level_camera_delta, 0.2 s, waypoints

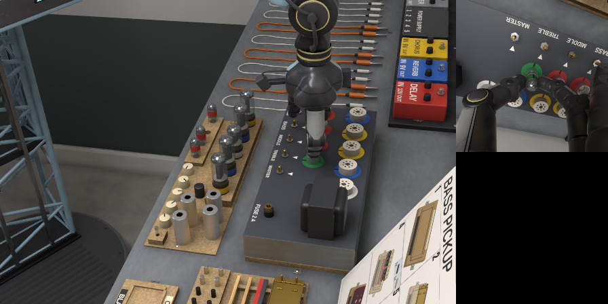R 110 770 1066, 0 100 0, 1 0 100, 13, tips 0 -20 175, 30 106 172, 0 17 178, -30 96 176. Camera 867, -4 59 80, 100 7 0

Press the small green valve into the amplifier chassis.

R499499500500500500488t500500500i500501500m500500500r500500500
